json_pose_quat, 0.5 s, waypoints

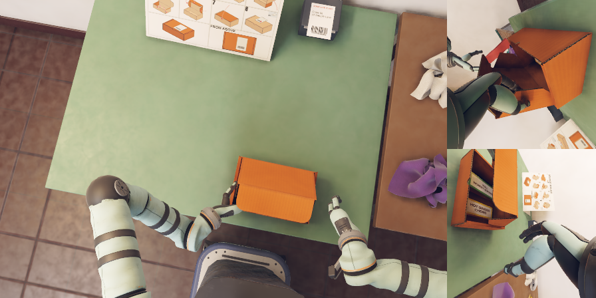R 378 -188 991, 29 -34 -90, 78 63 2, 60, tips 12 3 104, 18 76 105, 3 75 105. L 413 98 910, 95 -2 -31, 1 100 0, 0, tips 13 -35 103, 17 -44 103, 3 -45 104. Base. Camera 282 111 2160, 18 4 -98, 19 -98 0
{"right": {"position": [0.378, -0.188, 0.991], "rotation": [0.208, 0.422, 0.878, -0.091], "gripper": 0.060, "thumb": [0.012, 0.003, 0.104], "index": [0.018, 0.076, 0.105], "middle": [0.003, 0.075, 0.105]}, "left": {"position": [0.413, 0.098, 0.910], "rotation": [0.589, 0.005, 0.808, -0.006], "gripper": 0.000, "thumb": [0.013, -0.035, 0.103], "index": [0.017, -0.044, 0.103], "middle": [0.003, -0.045, 0.104]}, "base": [0.000, 0.000, 0.000]}

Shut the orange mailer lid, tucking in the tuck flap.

{"right": {"position": [0.382, -0.106, 1.017], "rotation": [0.112, 0.557, 0.820, -0.061], "gripper": 0.059, "middle": [0.003, 0.076, 0.105]}, "left": {"position": [0.413, 0.099, 0.909], "rotation": [0.586, 0.005, 0.810, -0.006], "thumb": [0.017, -0.060, 0.089], "index": [0.016, -0.025, 0.092], "middle": [0.004, -0.039, 0.101]}, "base": [0.000, 0.000, -0.001]}
